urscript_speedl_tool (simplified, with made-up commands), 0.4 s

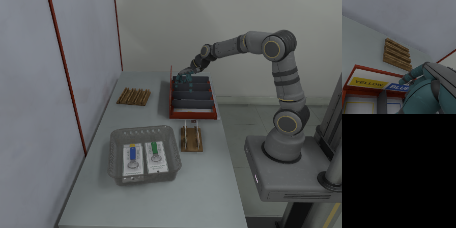R 62 589 1108, -6 99 -10, -80 1 60, 47, tips 13 -1 105, 12 80 105, 5 36 62. Base. Camera 731, 0 55 83, 100 0 0

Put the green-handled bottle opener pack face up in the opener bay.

speedl(in_tool([0.261, -0.038, 0.036, 0.11, 0.02, -0.96]), a=5)
rq_move(105)
set_thumb([0.000, 0.000, 0.000])
set_index([0.000, 0.000, 0.000])
set_middle([0.000, 0.000, 0.000])
set_base([0.000, 0.000, 0.000])
